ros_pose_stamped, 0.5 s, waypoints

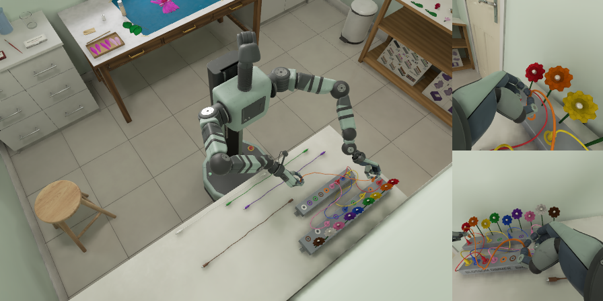R 514 14 175, 31 81 -50, 94 -35 1, 0, tips 14 30 90, 16 44 92, 5 38 55, -8 35 49. L 707 330 116, 79 -34 -50, -36 -93 8, 0, tips 14 -30 91, 16 -45 92, 5 -37 54, -9 -36 48. Base. Camera 856 -630 1570, -43 27 -86, 57 82 -3
right_pose: {position: {x: 0.5145, y: 0.0144, z: 0.1748}, orientation: {x: -0.710, y: -0.494, z: -0.415, w: 0.282}}
right_gripper: {position: 0.0000}
right_thumb: {thumb_x: 0.0141, thumb_y: 0.0298, thumb_z: 0.0904}
right_index: {index_x: 0.0161, index_y: 0.0439, index_z: 0.0921}
right_middle: {middle_x: 0.0054, middle_y: 0.0376, middle_z: 0.0550}
right_ring: {ring_x: -0.0085, ring_y: 0.0351, ring_z: 0.0488}
left_pose: {position: {x: 0.7072, y: 0.3299, z: 0.1163}, orientation: {x: 0.855, y: -0.138, z: 0.484, w: 0.124}}
left_gripper: {position: 0.0000}
left_thumb: {thumb_x: 0.0138, thumb_y: -0.0304, thumb_z: 0.0905}
left_index: {index_x: 0.0160, index_y: -0.0454, index_z: 0.0922}
left_middle: {middle_x: 0.0055, middle_y: -0.0373, middle_z: 0.0538}
left_ring: {ring_x: -0.0088, ring_y: -0.0360, ring_z: 0.0476}
base: {forward: 0.0000, left: 0.0000, turn_left: 0.000}

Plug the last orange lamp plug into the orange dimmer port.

right_pose: {position: {x: 0.5143, y: 0.0144, z: 0.1747}, orientation: {x: -0.710, y: -0.494, z: -0.414, w: 0.282}}
right_thumb: {thumb_x: 0.0146, thumb_y: 0.0334, thumb_z: 0.0888}
right_index: {index_x: 0.0167, index_y: 0.0404, index_z: 0.0901}
right_middle: {middle_x: 0.0054, middle_y: 0.0376, middle_z: 0.0551}
right_ring: {ring_x: -0.0085, ring_y: 0.0350, ring_z: 0.0488}
left_pose: {position: {x: 0.7335, y: 0.3246, z: 0.0788}, orientation: {x: 0.857, y: -0.128, z: 0.485, w: 0.121}}
left_gripper: {position: 0.0001}
left_thumb: {thumb_x: 0.0146, thumb_y: -0.0342, thumb_z: 0.0890}
left_index: {index_x: 0.0163, index_y: -0.0413, index_z: 0.0899}
left_middle: {middle_x: 0.0055, middle_y: -0.0383, middle_z: 0.0530}
left_ring: {ring_x: -0.0088, ring_y: -0.0361, ring_z: 0.0470}
base: {forward: 0.0000, left: -0.0001, turn_left: 0.000}
